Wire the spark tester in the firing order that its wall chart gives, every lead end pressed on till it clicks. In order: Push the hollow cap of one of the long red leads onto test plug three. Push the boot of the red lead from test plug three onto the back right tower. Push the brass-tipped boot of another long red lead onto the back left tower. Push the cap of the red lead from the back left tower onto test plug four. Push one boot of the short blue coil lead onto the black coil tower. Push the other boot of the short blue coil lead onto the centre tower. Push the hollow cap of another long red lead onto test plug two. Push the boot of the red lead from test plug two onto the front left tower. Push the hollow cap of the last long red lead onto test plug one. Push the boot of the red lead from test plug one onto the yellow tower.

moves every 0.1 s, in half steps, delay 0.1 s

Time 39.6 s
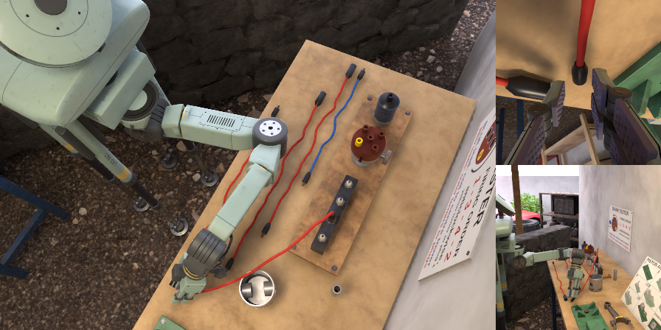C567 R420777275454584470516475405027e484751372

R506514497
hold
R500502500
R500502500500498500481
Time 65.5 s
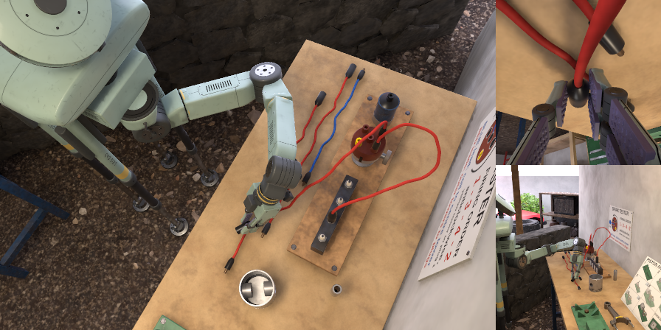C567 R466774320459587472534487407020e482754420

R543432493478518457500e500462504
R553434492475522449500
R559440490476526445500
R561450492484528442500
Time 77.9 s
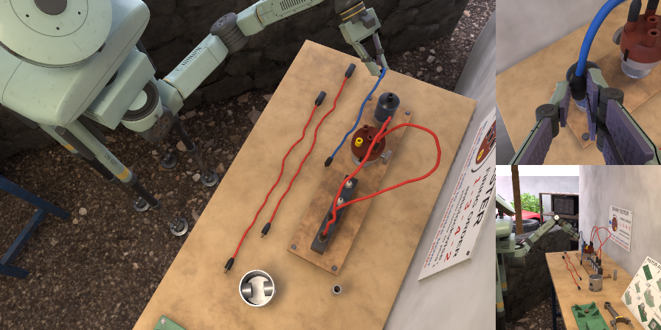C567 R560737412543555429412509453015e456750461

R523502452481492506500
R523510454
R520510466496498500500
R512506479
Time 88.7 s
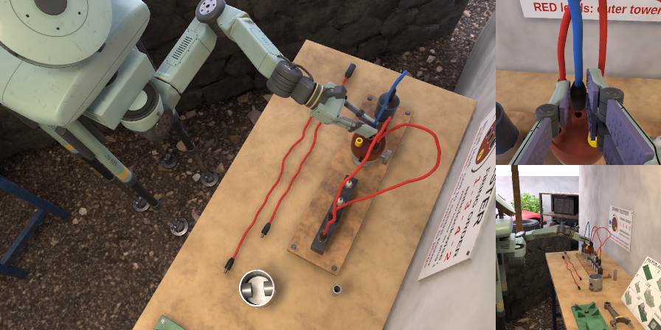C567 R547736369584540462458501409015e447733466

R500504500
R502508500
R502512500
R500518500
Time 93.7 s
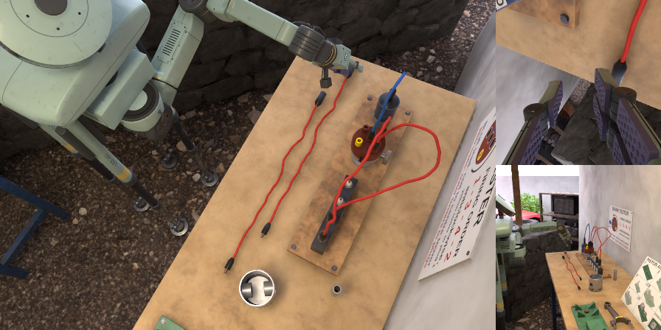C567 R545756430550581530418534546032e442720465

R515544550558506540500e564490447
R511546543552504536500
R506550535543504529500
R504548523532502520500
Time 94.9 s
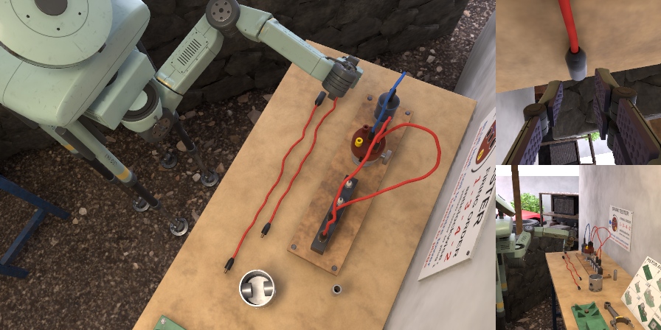C567 R547773441526571565417483552032e458720452

R500528504494490503500
R498534504496492502500
R496528502
R498516500
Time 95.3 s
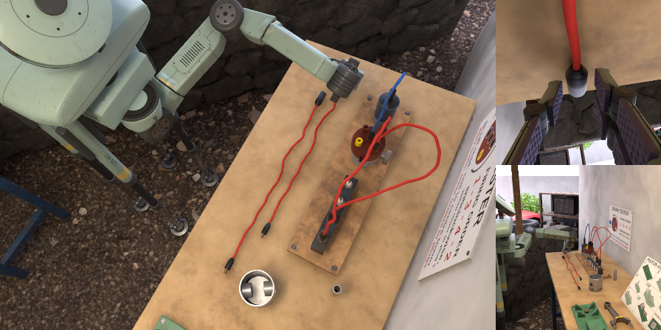C567 R547779442521573565414483548032e459723452

hold
R500502500
R500500500500500500479
hold
R500500500
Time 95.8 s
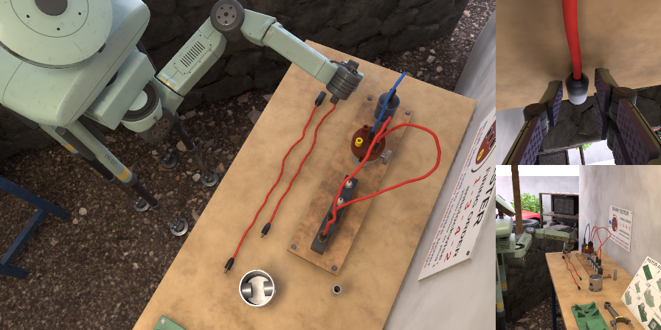C567 R547780442521573565414483548031e459723452

hold
hold
hold
hold
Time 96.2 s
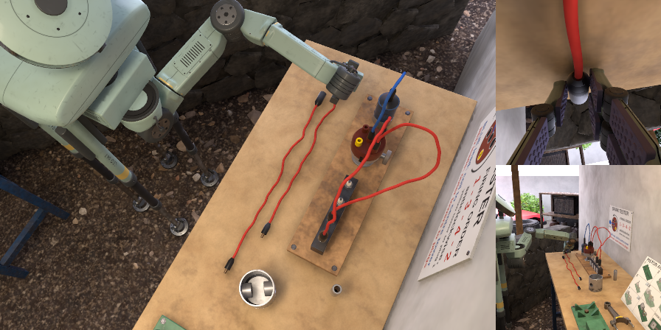C567 R547780442521573565414483548021e459723452

hold
hold
hold
R500490498496500498500
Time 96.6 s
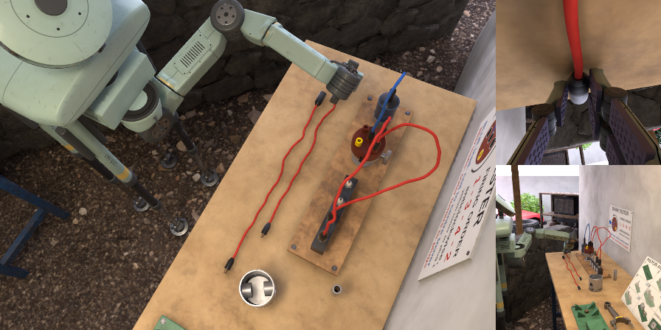C567 R547780442521573565414483548020e459723452

R498476496492500495500
R490456485483498490500
R477442467471496485500e465486528
R462430442458492477500e454490539
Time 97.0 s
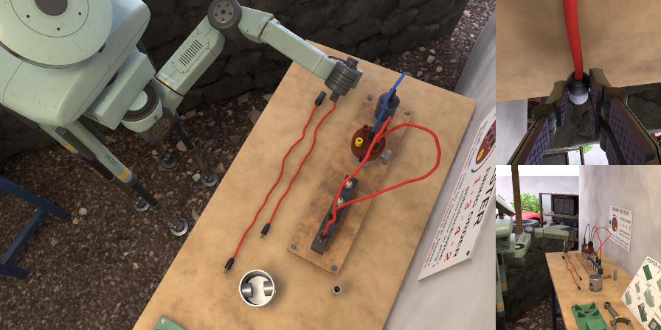C567 R546775440524576561413488548020e457722454

R448428420449488472500
R436428401443486468500
R431428390439484467500
R436436386437480473500
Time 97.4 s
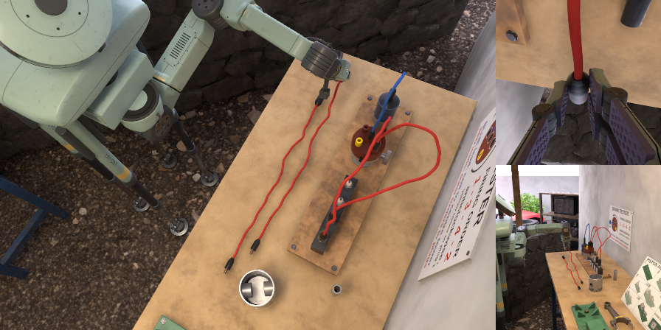C567 R536761425537586535411521541020e446720462

R444446383436478479500
R457462377435474489500
R467474372434470499500
R478488369433468507500
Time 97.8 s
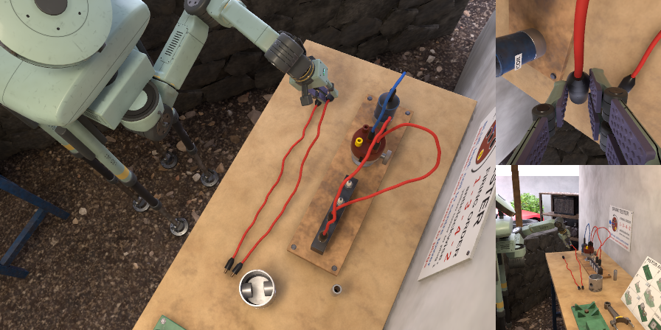C567 R524749401548587503413548510020e442724467

R484494366430468511500
R487494362430468513500e551548475
R486494364432468515500
R486494364432466513500
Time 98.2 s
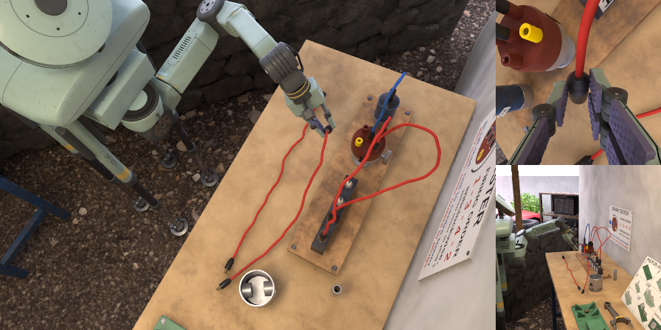C567 R521747375546585473412538470020e451730463

R490494368434468511500
R501498379445474510500
R513504395457480507500
R525510416473488505500
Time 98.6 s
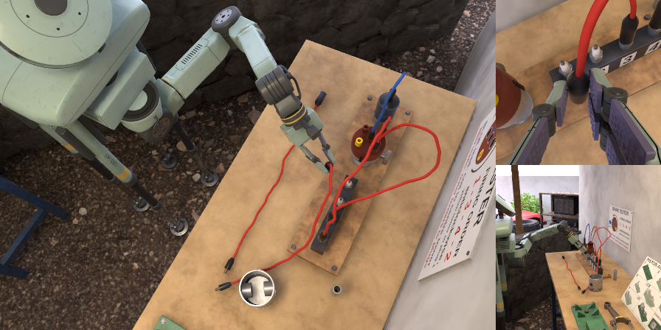C567 R519746348548572449420511440020e460738457

R531512439486494500500
R528512461
R519510476
R509504489500500500500
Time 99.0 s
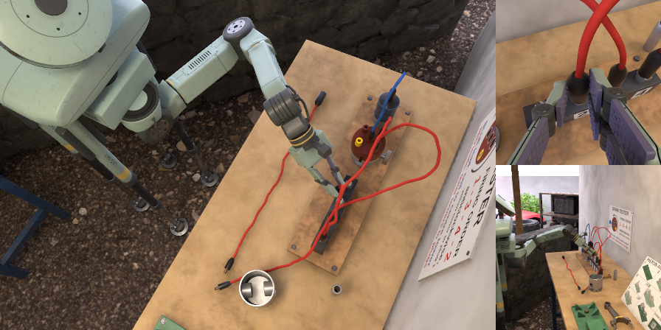C567 R524748335549566443424501435020e467740449

R504502496
hold
hold
hold
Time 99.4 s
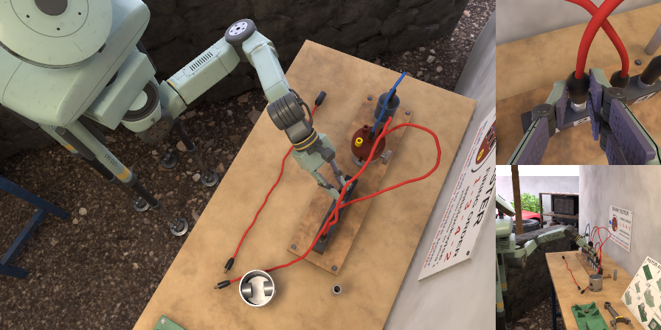C567 R526748333549566443424501435020e468740448

hold
R500504500
R500508498
R500516498
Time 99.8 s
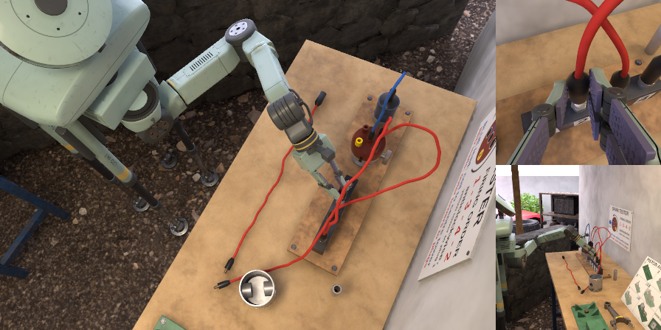C567 R526749333549566443424501435020e468741448

R500520498
R500524500
R500526500
R500528500
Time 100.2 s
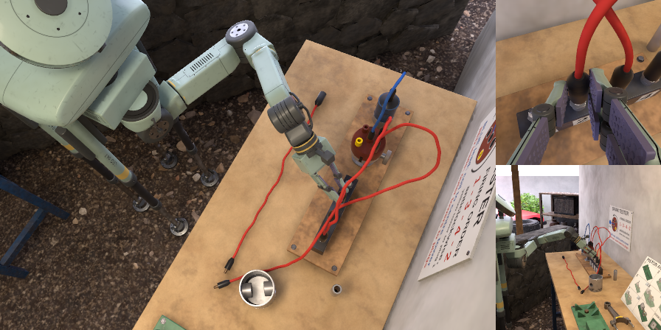C567 R526752333549566443424501435020e468742448

R502532500
R502526500
R502528498
hold
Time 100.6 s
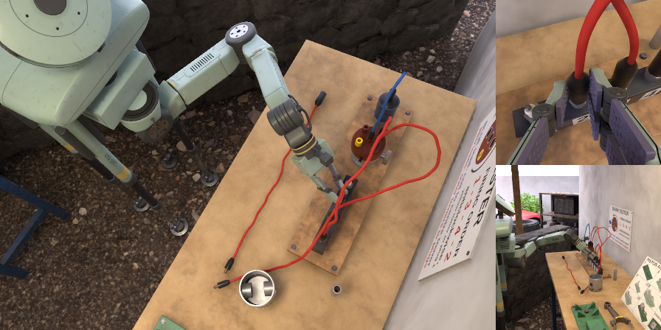C567 R525755333550565442424501435020e467745449

hold
R500508500
R500500500
R500496500
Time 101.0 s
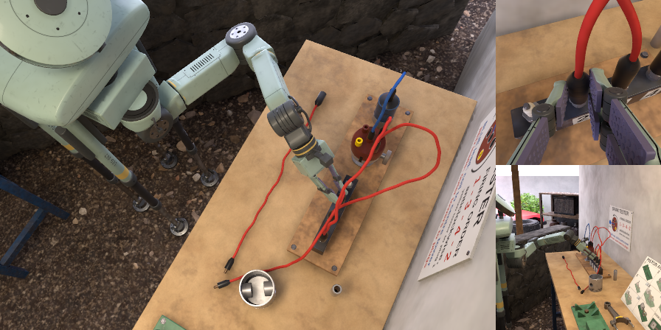C567 R526756333550565443424501435020e467745449

R500494500
hold
hold
R500500500
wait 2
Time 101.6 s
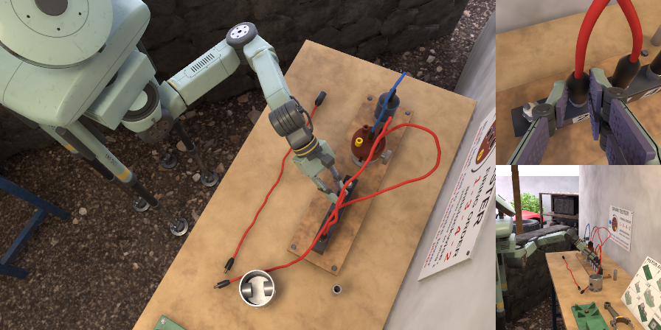C567 R526756333549567444424501435020e468744448

hold
R500500500500500500510
hold
hold
hold
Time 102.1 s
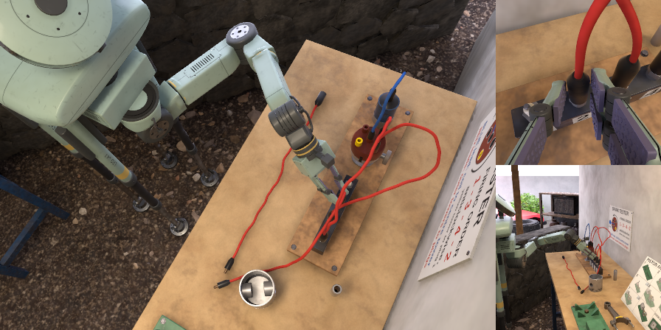C567 R526756333549567444424501435028e468744448

R498500502
R493496507
R486492515
R477488526
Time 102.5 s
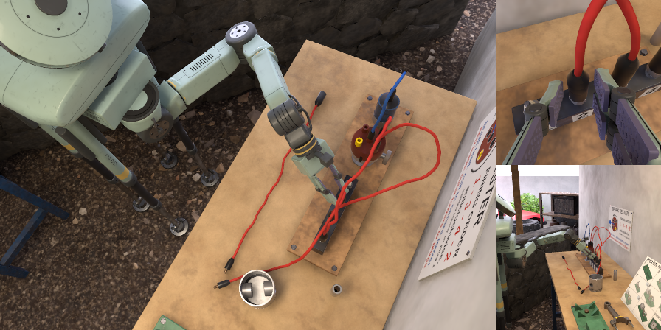C567 R524755334549566444424501435031e467744450

R466486533498498502496
R453486529497496508500
R438488513496492518500
R425492486495484532500
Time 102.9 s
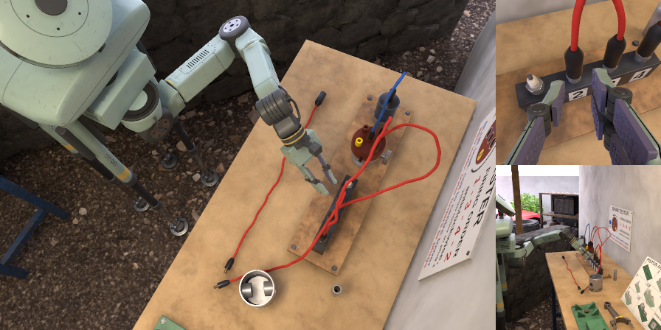C567 R517753339548567444425497433027e463744454

R414498461491476545500
R406504436488472555500
R402508421488470559500
R401508415487468561500
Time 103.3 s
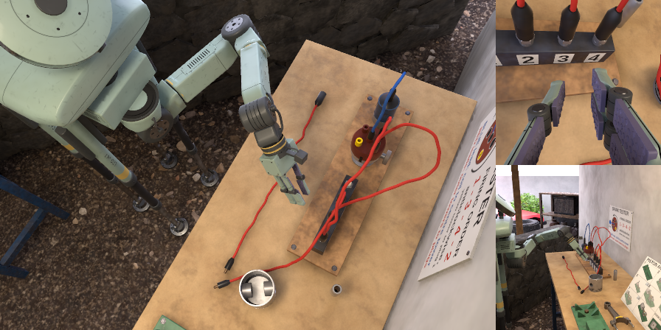C567 R499753330534577445443470423027e466738450

R400510417487468561500
R400512417489468561500
R398516417496468560500
R397520414506470557500
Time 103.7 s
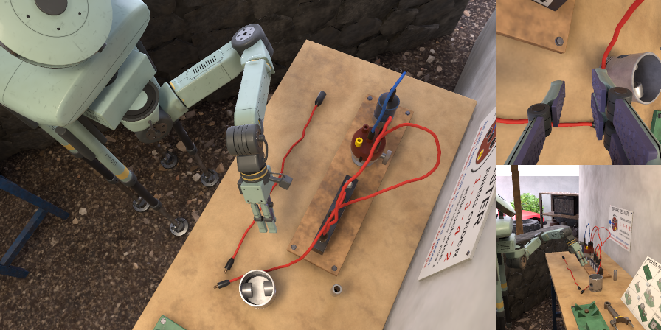C567 R479755313513582445480448417027e474732435

R395524412514472554500
R395526412521474552500
R402532419521476549500
R415538429521478545500
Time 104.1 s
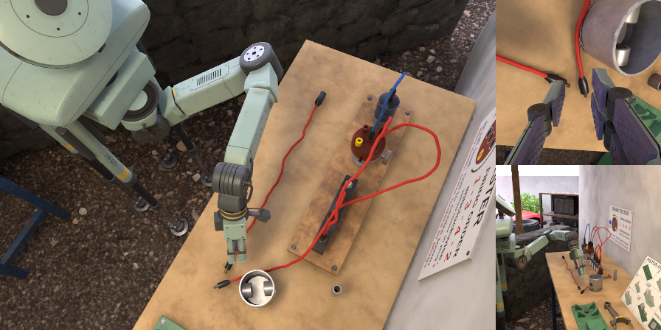C567 R455761293487589456519459411027e481724407

R436544443518482538500e513520415
R460546460511488527500e512534443
R480544476506494519500e509532471
R495532489501498510500e507526493
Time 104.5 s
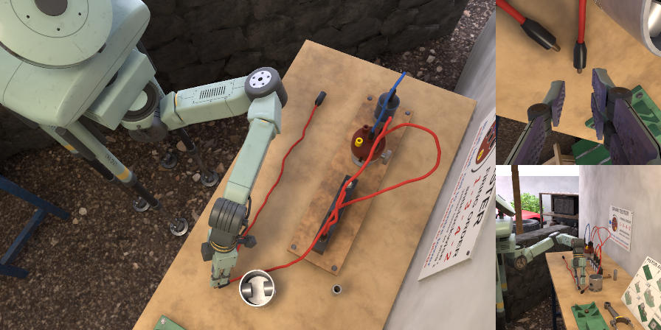C567 R445770284472589464535474410027e484728394

R502520496500498504500
hold
R502502500500500500500
hold
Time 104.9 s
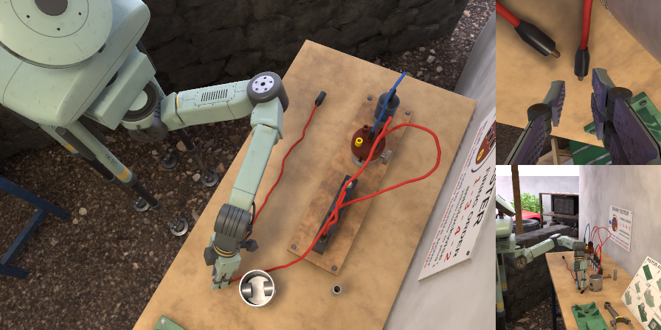C567 R445773284471588464536475410027e484730393

R500500500
R502502498504500496500
R506504497515500492500
R511508493528502485500
R515512488541502476500
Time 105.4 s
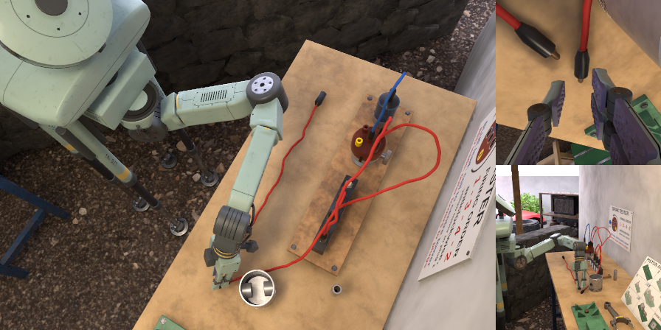C567 R446773284473590467535478409027e483728391

R517518488543502474500
R513526491532500479500
R509530495519500488500
R504526498
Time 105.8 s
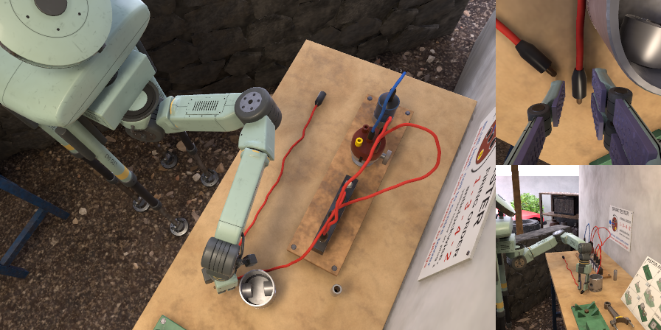C567 R449778281488599494532499405027e478719372

R500516500
hold
R500504500500500500481
hold
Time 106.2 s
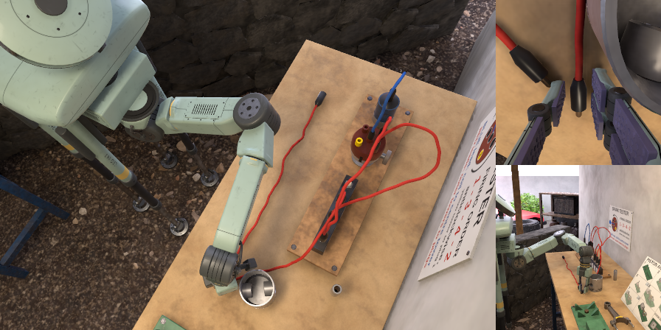C567 R449780281489599496532500405026e478719371

hold
hold
hold
hold
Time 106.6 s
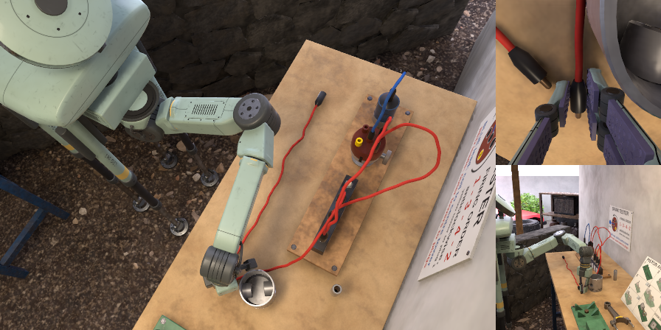C567 R449781281489599496532500405016e478719371

hold
hold
hold
hold
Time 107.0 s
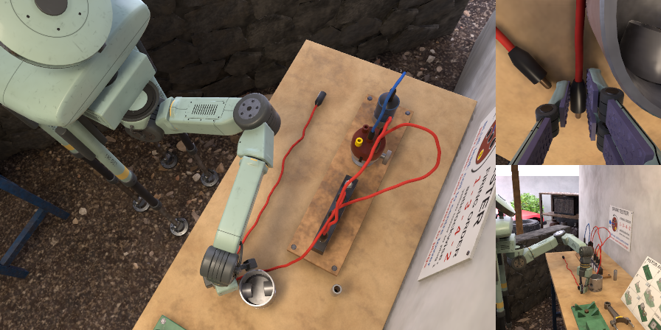C567 R449781281489599496532500405015e478719371

R500490500498500498500e502504502
R502478504499500494500e504506504
R508460515495500489500e504500517
R515446530494502485500e509500533
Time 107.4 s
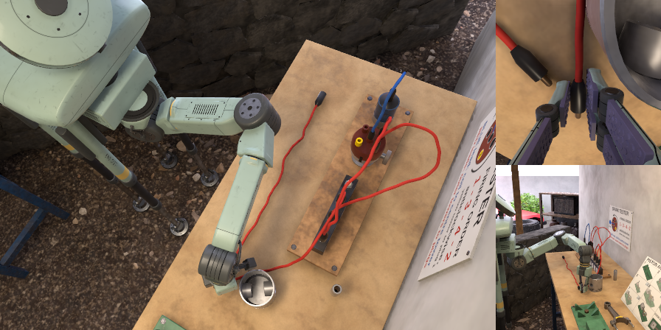C567 R449778282492600495532498405015e478720372

R528434555490504477500e510492561
R540430579489504471500e505474589
R550430598489506469500e507486607
R555430606488506466500e504498617
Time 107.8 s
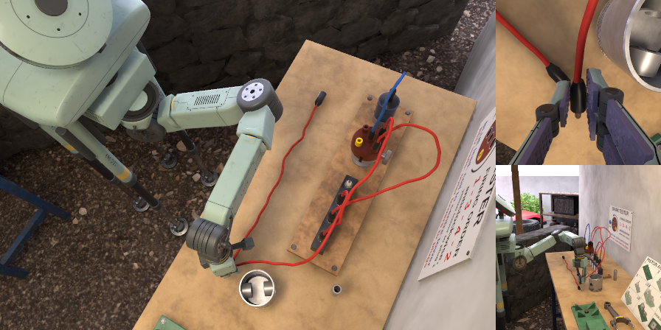C567 R455766292506599489529487405015e479718384

R558432613488506466500e492498628
R560432615488506464500e480494635
R562436613492506463500e469494636
R569444608494508461500e457496636
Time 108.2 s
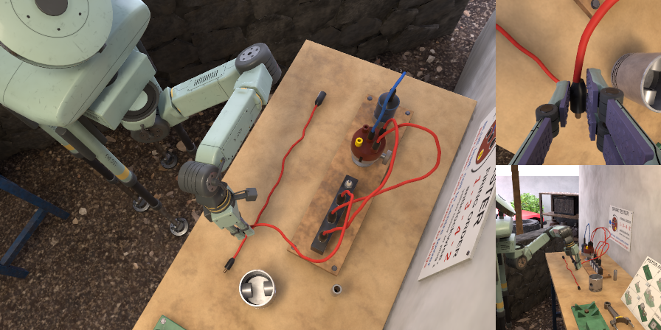C567 R466752314528593478520472406015e478717410

R579456605497510457500e449510633
R590466602501512452500e450532625
R600476599506514448500
R606482598508514445500
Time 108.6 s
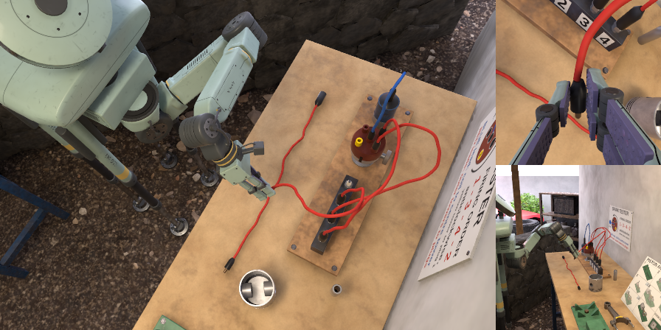C567 R482742336553580472503465406015e469720437

R606484596508514443500
R608484598510516441500
R608484596510516441500
R607486594508516443500e411614579
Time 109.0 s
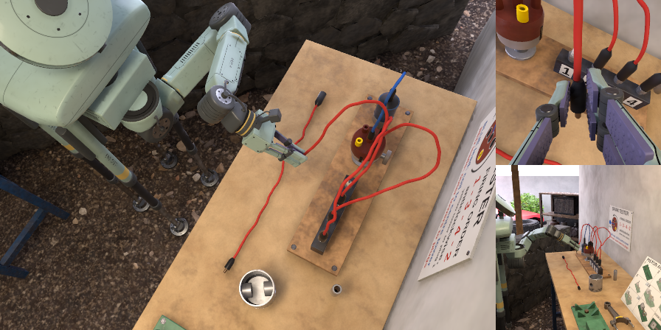C567 R504738356577556469480474405015e456736460

R609486592508516443500e411620563
R604488584508514447500e425618540
R598496561507512456500e461610510
R588504538503508468500e487582495
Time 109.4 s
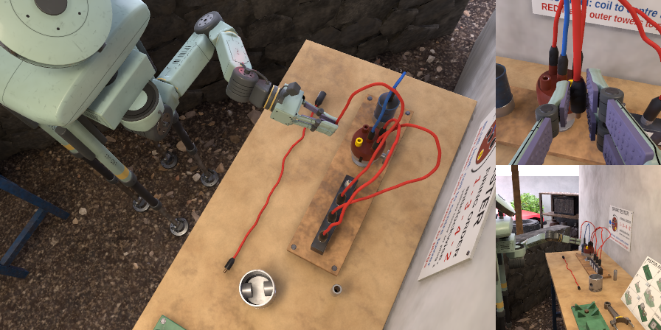C567 R525735374589525462463491407015e439759473

R575510510502504480500
R559512492
R542512484500502498500
R526510487
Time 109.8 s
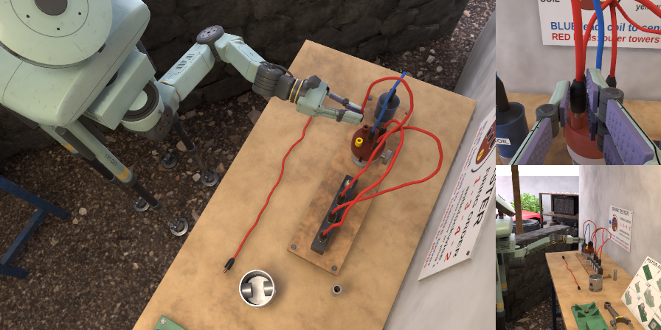C567 R541736379591511459459500409015e440770470

R513504493
hold
hold
hold
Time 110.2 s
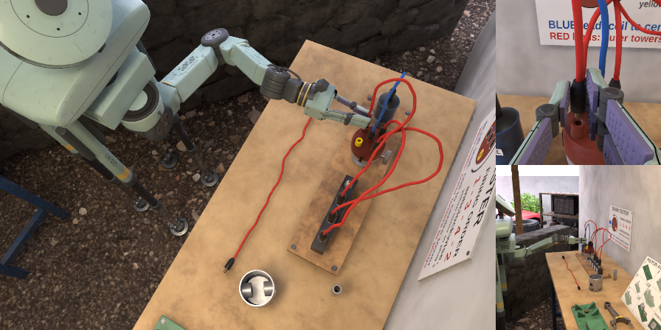C567 R544737377590511459458500409015e442771469

R500502498
R502504498
R502508498
R502512498
R502516498
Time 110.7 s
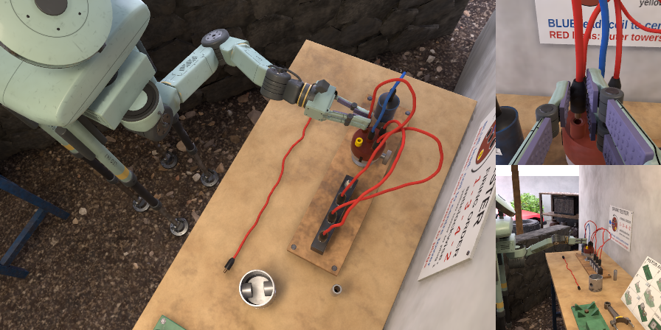C567 R545739377590511459458500409015e442772468

R502520500
R502524500
R502530498
R502530498e494514499
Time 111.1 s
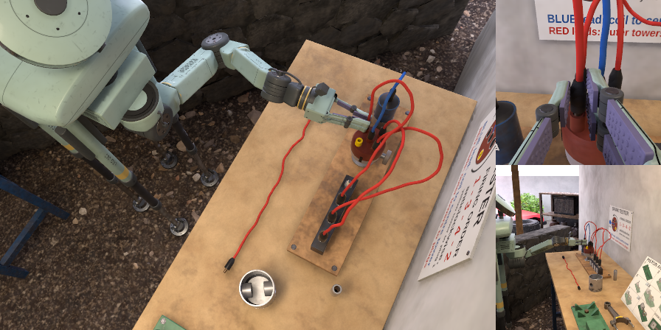C567 R545742377590510459458500409015e441776468

R504530498e496508500
R504522498e498500502
hold
hold
R504512498
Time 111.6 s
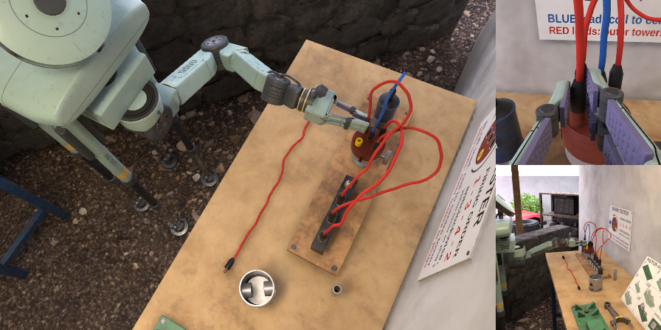C567 R545743377591509458458500409015e441777467

R502502498
R502498498
R502494498
hold
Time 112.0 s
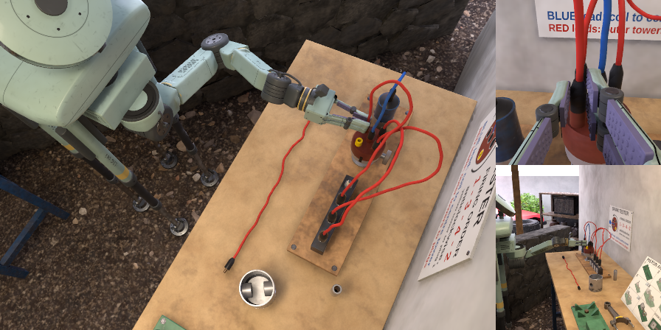C567 R545743377590511458458499409015e441775468

hold
R500500500500500500500
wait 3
R500500500500500500510
hold
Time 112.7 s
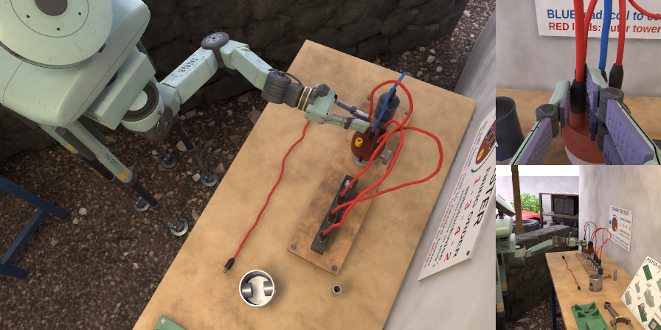C567 R545743377590512459458499409015e442774468

hold
hold
R498498500
R492496503500500498500
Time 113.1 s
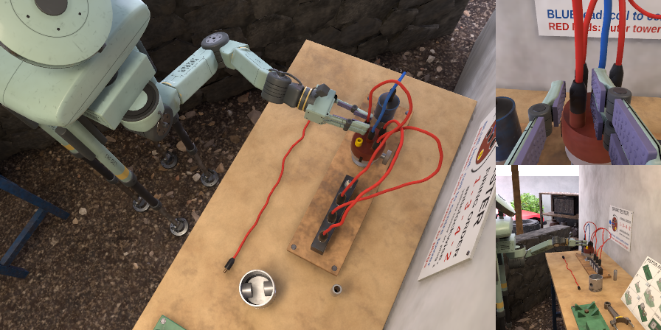C567 R545743377590512459458499409026e442774468

R483492508
R470490515
R458486520502502500506
R449482527508506499500e448470535
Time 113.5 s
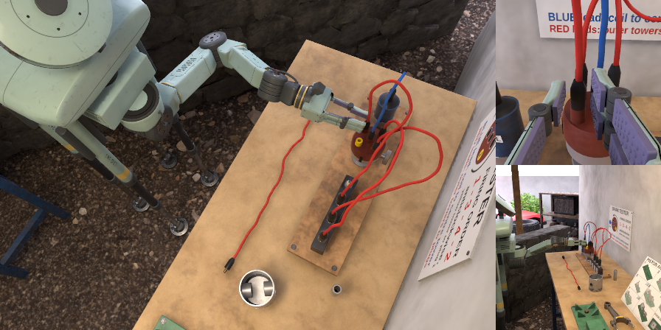C567 R541741378590511459458500409026e439775470

R446480530516512498500e433442545
R452480533530520497500
R462484532541528496500
R472488533549532495500
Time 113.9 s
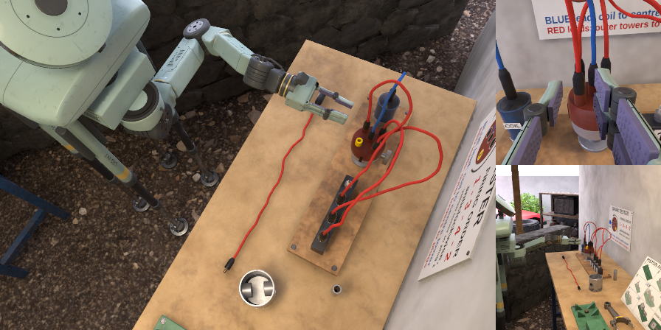C567 R531738384587515453452511413032e426764478

R480492532551534495500e438380513
R483490530551534495500e468430503
R483488530551536495500
R481490530555538494500
